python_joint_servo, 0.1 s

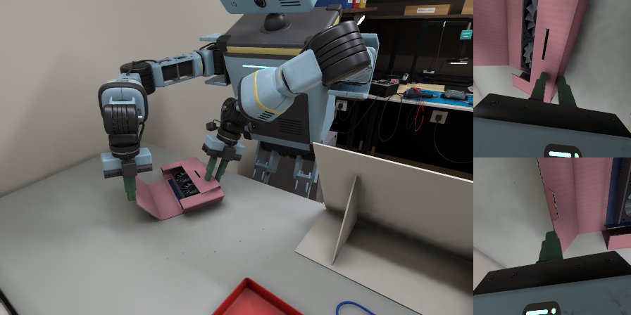R joints 109 23 -93 69 -97 83 -11, 622 -164 80, 10 -5 -99, -84 53 -11, 0. L joints 129 6 -121 115 64 -52 -2, 425 -43 59, 36 -23 -90, -76 48 -43, 23. Torso joints 445. Base. Camera 974 383 497, -75 -46 -48, -51 86 -4
right.servo_j([1.907, 0.400, -1.625, 1.204, -1.693, 1.455, -0.195])
right.gripper.move(0.000)
left.servo_j([2.253, 0.111, -2.118, 2.001, 1.111, -0.904, -0.033])
left.gripper.move(0.023)
torso.move(0.445)
base.move(0.000, 0.000, 0.000)

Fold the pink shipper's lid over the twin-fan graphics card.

right.servo_j([1.890, 0.405, -1.607, 1.230, -1.641, 1.476, -0.181])
left.servo_j([2.248, 0.108, -2.120, 1.992, 1.110, -0.900, -0.036])
left.gripper.move(0.020)
